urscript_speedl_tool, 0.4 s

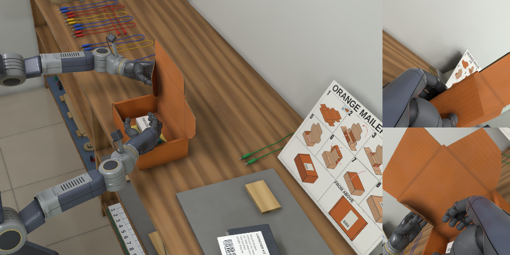R -115 998 1184, -26 7 96, 96 -4 27, 52, tips 15 13 125, 21 80 126, 4 81 126, -12 81 122, -26 84 109. L -73 968 1339, 43 0 -90, -90 0 -43, 23, tips 16 -30 122, 21 -67 124, 4 -69 124, -12 -70 121, -27 -71 109. Base. Camera 1925, 3 65 76, 100 -4 0

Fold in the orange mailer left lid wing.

speedl(in_tool([0.000, 0.000, 0.000, 0.00, 0.00, 0.00]), a=5) # right
rq_move(115) # right
set_thumb([0.000, 0.000, 0.000]) # right
set_index([0.000, 0.000, 0.000]) # right
set_middle([0.000, 0.000, 0.000]) # right
set_ring([0.000, 0.000, 0.000]) # right
set_little([0.000, 0.000, 0.000]) # right
speedl(in_tool([0.000, -0.013, 0.021, 0.00, 0.00, 0.00]), a=5) # left
rq_move(255) # left
set_thumb([-0.001, -0.013, -0.002]) # left
set_index([0.001, 0.029, -0.009]) # left
set_middle([0.002, 0.022, -0.005]) # left
set_ring([0.000, 0.007, -0.002]) # left
set_little([0.000, 0.006, -0.001]) # left
set_base([0.000, 0.000, 0.000])
